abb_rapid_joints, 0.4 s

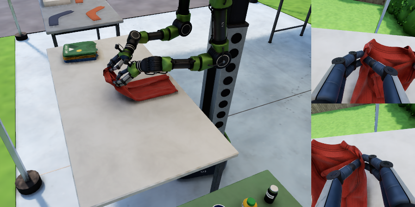R joints -17 -5 100 56 -52 51, 577 8 134, 81 26 -53, 28 -96 -6, 0, tips 0 -12 145, 12 4 147, -12 5 147. L joints 2 -16 113 54 -50 55, 555 175 146, 84 6 -53, 11 -99 5, 0, tips 0 9 145, 12 -6 147, -12 -5 147. Torso joints 668. Base. Camera 583 1340 912, -16 -77 -62, -98 20 0
T_ROB_R: MoveAbsJ [-17.1,-4.8,100.5,56.3,-51.6,51.3], vmax, fine, tool0;
T_ROB_R: g_MoveTo 0.0;
T_ROB_R: Set_thumb [0.0,-12.4,145.2];
T_ROB_R: Set_index [11.5,3.8,147.1];
T_ROB_R: Set_middle [-11.5,4.6,147.1];
T_ROB_L: MoveAbsJ [2.1,-15.9,112.6,53.8,-49.7,54.7], vmax, fine, tool0;
T_ROB_L: g_MoveTo 0.0;
T_ROB_L: Set_thumb [0.0,8.6,145.0];
T_ROB_L: Set_index [11.5,-5.8,147.0];
T_ROB_L: Set_middle [-11.5,-5.3,146.7];
Set_torso [667.7];
Set_base [0.0,0.0,0.0];

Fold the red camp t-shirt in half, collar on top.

T_ROB_R: MoveAbsJ [-17.1,-5.0,100.8,56.3,-51.7,51.4], vmax, fine, tool0;
T_ROB_R: Set_thumb [0.0,18.7,126.6];
T_ROB_R: Set_index [11.5,-20.9,132.4];
T_ROB_R: Set_middle [-11.5,-20.1,132.4];
T_ROB_L: MoveAbsJ [2.1,-16.1,112.9,54.0,-49.7,54.5], vmax, fine, tool0;
T_ROB_L: Set_thumb [0.0,-21.6,126.1];
T_ROB_L: Set_index [11.5,19.3,132.7];
T_ROB_L: Set_middle [-11.5,19.7,132.4];
Set_base [-2.2,0.0,0.0];
